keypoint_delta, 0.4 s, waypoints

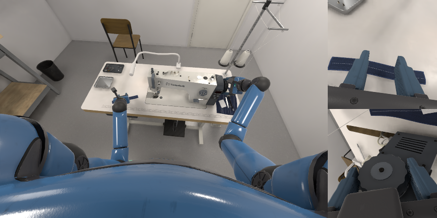R 402 585 513, -25 75 61, -8 61 -79, 81. L -301 684 509, -23 56 79, 96 0 29, 43. Camera 744, 0 86 50, 100 0 0

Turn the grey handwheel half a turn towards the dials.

R495549463503382526513427618 L500500500
